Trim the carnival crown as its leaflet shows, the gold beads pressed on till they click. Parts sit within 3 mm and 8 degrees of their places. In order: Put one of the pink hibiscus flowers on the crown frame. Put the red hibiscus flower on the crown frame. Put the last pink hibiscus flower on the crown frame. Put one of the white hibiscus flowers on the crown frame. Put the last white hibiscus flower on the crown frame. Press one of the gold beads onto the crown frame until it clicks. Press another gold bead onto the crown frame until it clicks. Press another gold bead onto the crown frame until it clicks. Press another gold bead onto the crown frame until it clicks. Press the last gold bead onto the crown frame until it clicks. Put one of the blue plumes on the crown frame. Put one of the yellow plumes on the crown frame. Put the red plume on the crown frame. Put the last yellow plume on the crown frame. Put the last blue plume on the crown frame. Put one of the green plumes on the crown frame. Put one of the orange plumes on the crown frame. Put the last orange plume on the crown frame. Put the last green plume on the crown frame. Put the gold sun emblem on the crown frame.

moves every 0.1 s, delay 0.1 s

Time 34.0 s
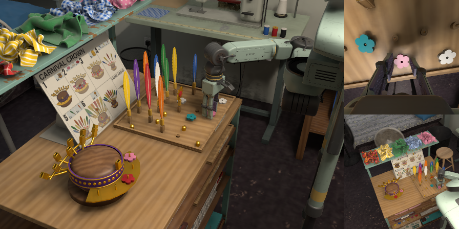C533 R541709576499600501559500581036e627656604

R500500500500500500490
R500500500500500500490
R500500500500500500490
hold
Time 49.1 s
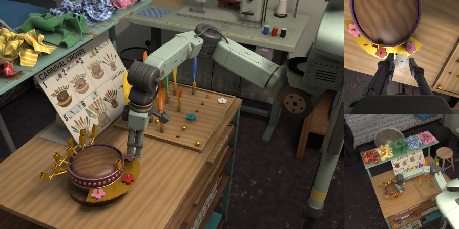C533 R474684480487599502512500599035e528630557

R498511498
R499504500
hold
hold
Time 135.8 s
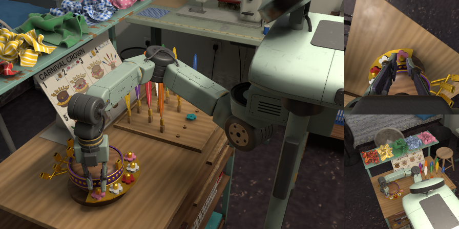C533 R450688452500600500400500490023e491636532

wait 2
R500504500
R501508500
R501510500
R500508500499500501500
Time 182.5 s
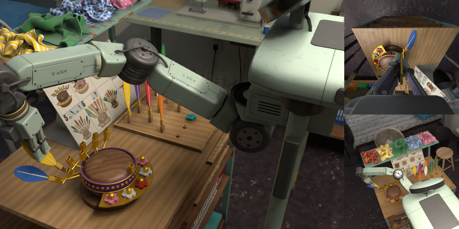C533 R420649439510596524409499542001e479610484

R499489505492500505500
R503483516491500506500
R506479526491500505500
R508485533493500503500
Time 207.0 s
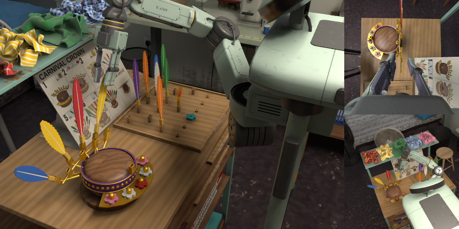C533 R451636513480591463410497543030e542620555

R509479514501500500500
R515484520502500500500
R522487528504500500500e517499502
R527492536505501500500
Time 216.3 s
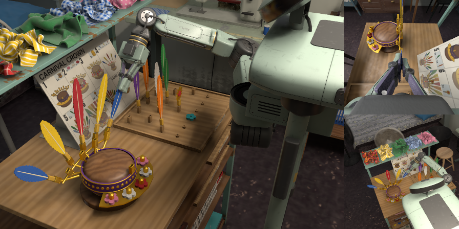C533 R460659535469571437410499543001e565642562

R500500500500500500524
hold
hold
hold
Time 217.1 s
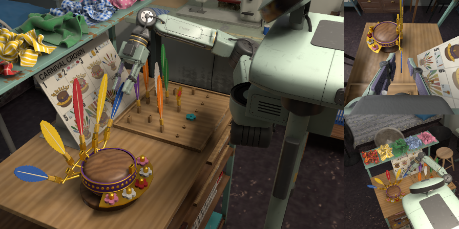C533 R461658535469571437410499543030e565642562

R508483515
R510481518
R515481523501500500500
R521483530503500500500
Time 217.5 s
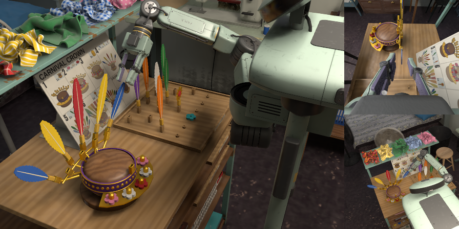C533 R465651542469571437410498543030e567639561

R527486538506501500500
R530490544508501498500
R530494548510501497500
R528498550511500495500
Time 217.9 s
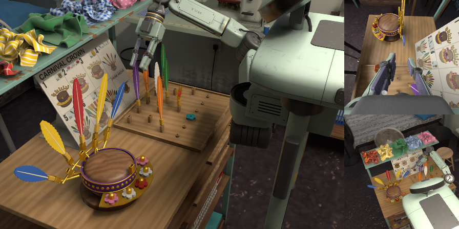C533 R477646560469578445410495544030e572634560

R528499551512500494500
R527500551512500493500
R527502551512500493500
R527505551511500492500
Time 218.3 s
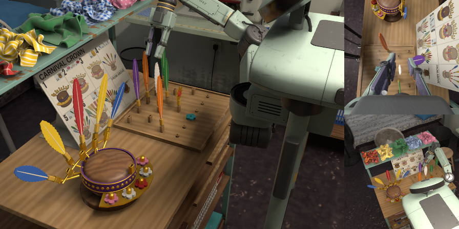C533 R488646582476588458410496543030e570627558

R525512546510500493500
R521521538508500493500e495496500
R515528528505500495500e500499500
R508531515503500497500
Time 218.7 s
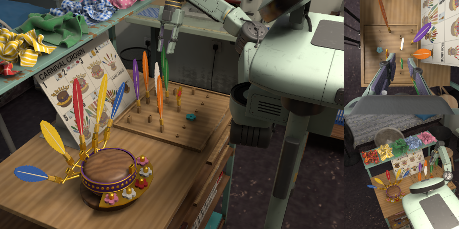C533 R497653598484593467410499543030e568626558

R504534505
R502537500
R501535499
R501529499
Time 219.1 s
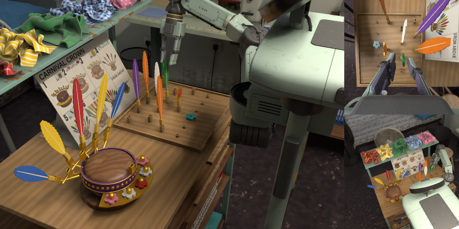C533 R498668599485594469410500543030e573632559

R501518500
R500508500
hold
hold
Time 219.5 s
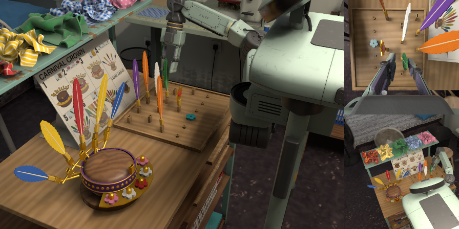C533 R498673599485594469410500543030e574634559

hold
hold
R500500500500500500470
hold
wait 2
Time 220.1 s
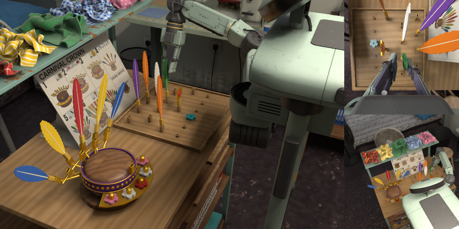C533 R498673599485594469410500543015e574634559

hold
hold
hold
hold
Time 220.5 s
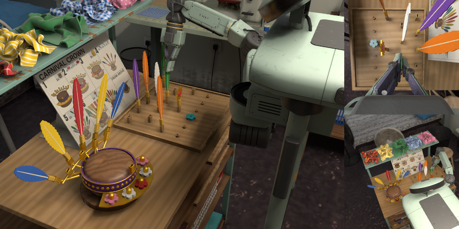C533 R498673599485594469410500543002e574634559

hold
hold
R500495500
R500486500
R500479500
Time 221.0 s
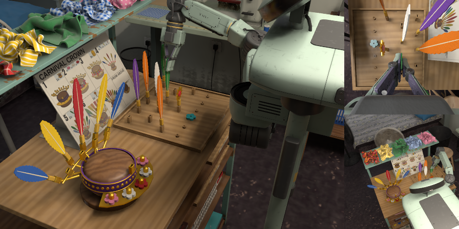C533 R498670599485594469410500543001e574633559

R500478499
R500478494501500499500
R499477485502500499500
R498475473504500499500
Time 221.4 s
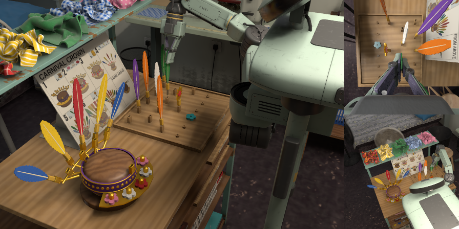C533 R498661596486594470410500543001e573628558

R497475461506500498500
R495477453507501497500
R492480449506501498500e515482488
R488483446505500498500e507493494
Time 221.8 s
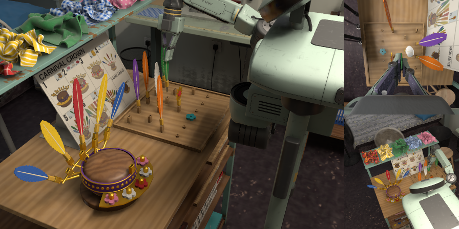C533 R496651578488597480410498544001e581619552

R484486447505500498500e499497499
R478488448505500498500e489497502
R473490450504500498500e480496504
R470492452503499499500e474492502
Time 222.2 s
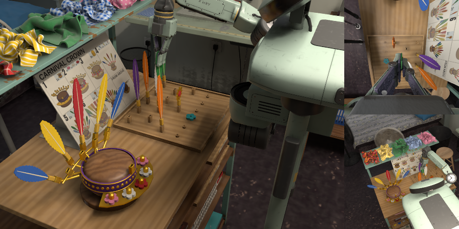C533 R488646556491599488410497543001e577617553

R468493453502499499500e468495504
R467494452501498500500e463499506
R467495452500498500500e462497503
R469496452499498500500
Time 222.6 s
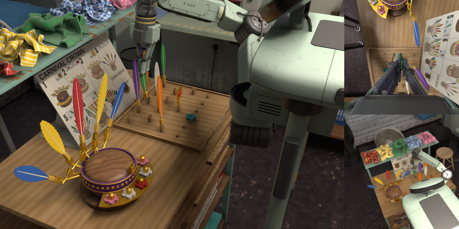C533 R475644536493599490409497541001e563615554

R473495450498498500500
R477494448497498500500e469490495
R480495446497498500500e464501499
R482495445497497500500e463502497
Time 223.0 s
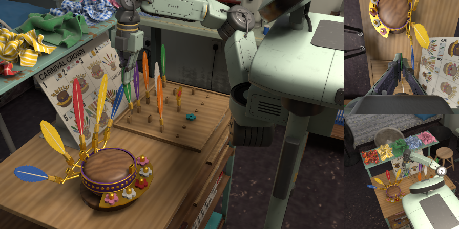C533 R465642515494599487408499539001e549611552

R484496445e466496492
R484495446498498500500e467491487
R483496445e459498488
R482497446499499499500e455498484
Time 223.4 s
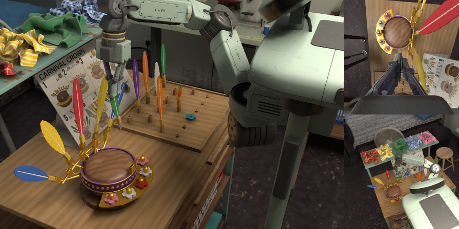C533 R458640492494599485407500536001e533609547

R480499446501499498500e455493477
R477500448503500498500e450497472
R474501448504501498500e448496465
R470503451506501497500e452491458
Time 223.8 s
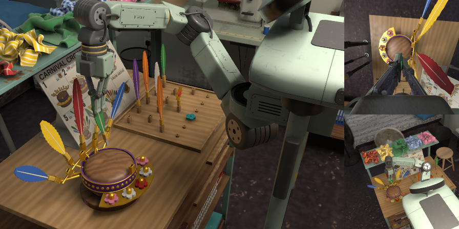C533 R449640470498599489407502536001e512608536

R467504453508502497500e456487450
R464505456509502498500e457490444
R462506458510503498500e458496439
R462507464511503497500
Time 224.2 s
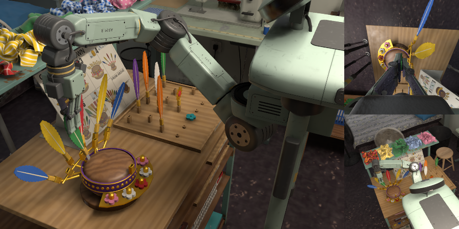C533 R434642451504600501408503539001e493604512

R465508469511503498500
R471508476509502499500
R480508485507502499500
R488506493504501500500
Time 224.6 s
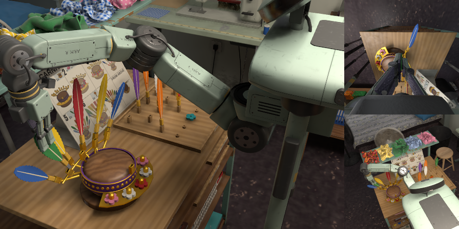C533 R423645440508599514409501542001e483607491

hold
R498501501
R499500501500500500500
hold
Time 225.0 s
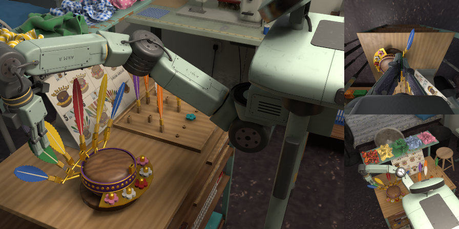C533 R421646440507599516410500543001e482607489

hold
hold
R501501501
R501502501
R502503502
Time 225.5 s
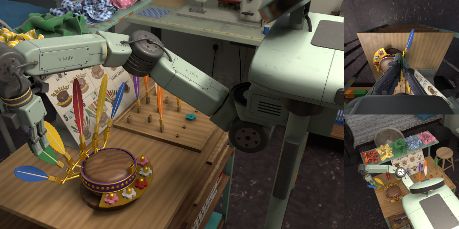C533 R421646440508598516410500543001e482607489

R502504503
R501505503
R501505502
R501505502
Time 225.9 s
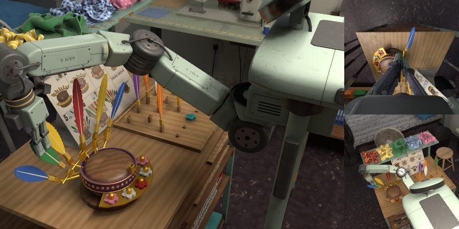C533 R422648441508598516410500543001e482608491

R501505503
R501505503
R501505503
R502504502
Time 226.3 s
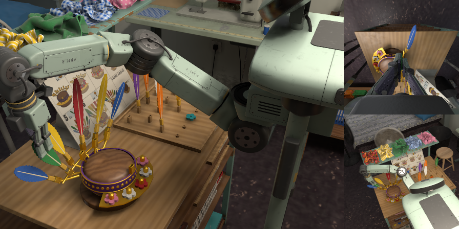C533 R422650442508598516410500543001e482608493

R502504502
R501505502
R501505503
R501505503
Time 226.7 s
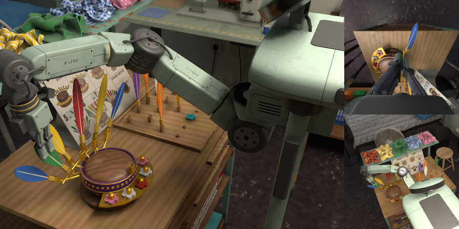C533 R423652443507598516409500543001e483609495

hold
R500500500
hold
hold
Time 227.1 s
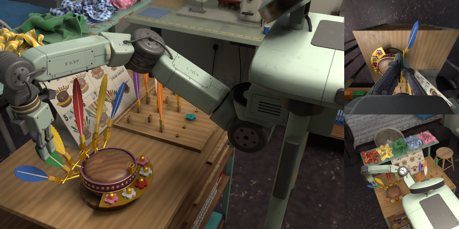C533 R423653443508598516410500543001e483609495

hold
hold
hold
R500500500500500500524
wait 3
